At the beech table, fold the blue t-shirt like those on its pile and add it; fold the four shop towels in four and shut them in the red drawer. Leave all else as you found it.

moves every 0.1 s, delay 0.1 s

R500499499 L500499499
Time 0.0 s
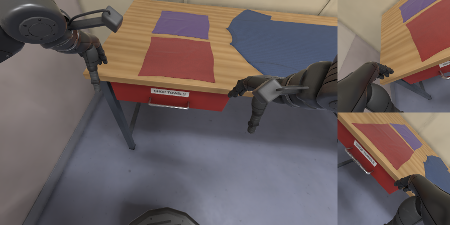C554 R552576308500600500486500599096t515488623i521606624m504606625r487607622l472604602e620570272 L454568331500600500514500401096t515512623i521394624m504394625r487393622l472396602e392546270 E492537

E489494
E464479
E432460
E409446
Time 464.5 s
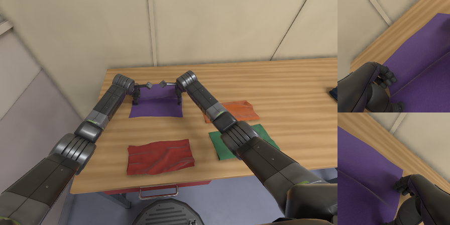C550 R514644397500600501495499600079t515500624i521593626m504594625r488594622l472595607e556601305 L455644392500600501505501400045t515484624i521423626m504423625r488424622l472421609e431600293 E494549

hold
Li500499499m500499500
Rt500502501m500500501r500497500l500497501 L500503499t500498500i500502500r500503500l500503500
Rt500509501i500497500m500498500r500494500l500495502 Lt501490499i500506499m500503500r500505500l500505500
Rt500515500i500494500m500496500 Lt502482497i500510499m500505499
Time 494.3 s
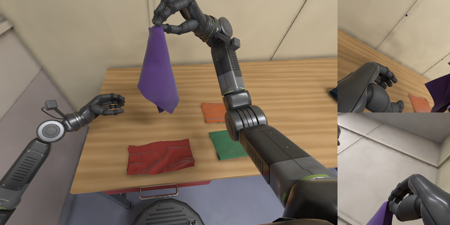C550 R495535347414521454482402490000t515546622i520558625m504556625r488552621l472554609e557589313 L454601342597518514514499401041t515481625i521425626m504426625r488425622l472423610e388611238 E494549

hold
hold
hold
hold
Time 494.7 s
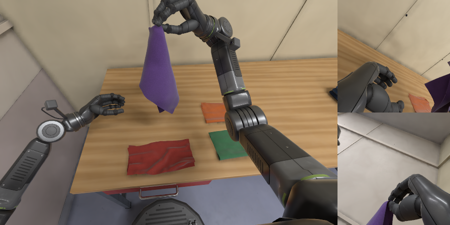C550 R495535347414521454482402490000t515546622i520558625m504556625r488552621l472554609e557589313 L454601342597518514514499401041t515481625i521425626m504426625r488425622l472423610e388611238 E494549

hold
hold
hold
hold
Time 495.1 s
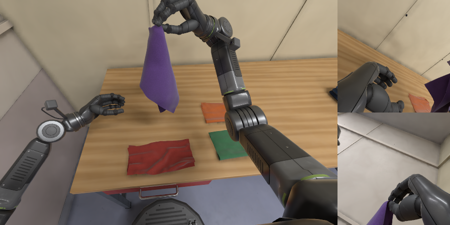C550 R495535347414521454482402490000t515546622i520558625m504556625r488552621l472554609e557589313 L454601342597518514514499401041t515481625i521425626m504426625r488425622l472423610e388611238 E494549

hold
hold
hold
hold
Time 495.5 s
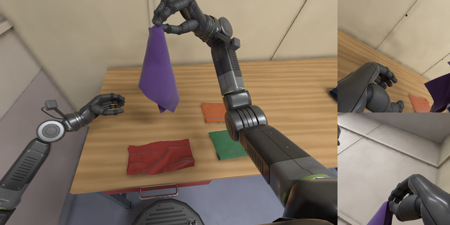C550 R495535347414521454482402490000t515546622i520558625m504556625r488552621l472554609e557589313 L454601342597518514514499401041t515481625i521425626m504426625r488425622l472423610e388611238 E494549

L504499498i500501500
L507499497t500499500r500501500l500501500
L512498494500500499500
L517498491500499498500i500501500r500501500
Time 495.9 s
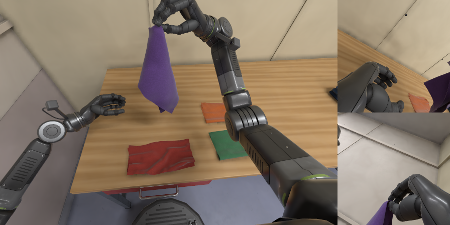C550 R495535347414521454482402490000t515546622i520558625m504556625r488552621l472554609e557589313 L455601342597518514514499401040t515481625i521426626m504426625r488425622l472423610e388611238 E494549

L523499489501499497500t500499500m500501500l500501500
L527499489501499496500i500501500r500501500
L529499490501499496500t500495499i500503499l500502500
L529498491501499497500t500498500i500502500m500502500r500502500l500501500
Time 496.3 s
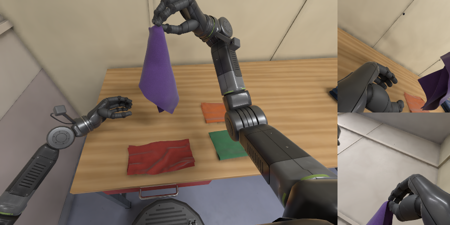C550 R495535347414521454482402490000t515546622i520558625m504556625r488552621l472554609e557589313 L463601338598514515515500401038t515480625i521427626m504426625r488426622l472424610e390613237 E494549

L529498492501499497500t500496500i500503500m500501500l500502500
L529498493500499497500t500500501i500501500m500502500
L530499495500499497500t500496500i500502500
L530498497t499500500i500501500m500502500r500501500l500502500
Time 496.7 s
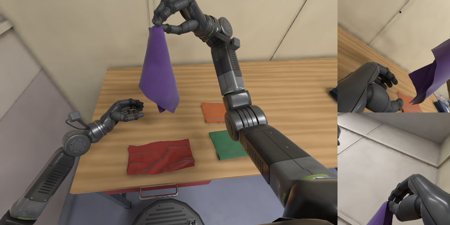C550 R495535348414521454482402490000t515546622i520558625m504556625r488552621l472554609e557589313 L475600335598509517517500401033t515476625i521430625m504428625r488428622l472426610e398619236 E494549

L530498498
L529499499t500501500m500502500r500502500
L526499499m500501500
L522499500
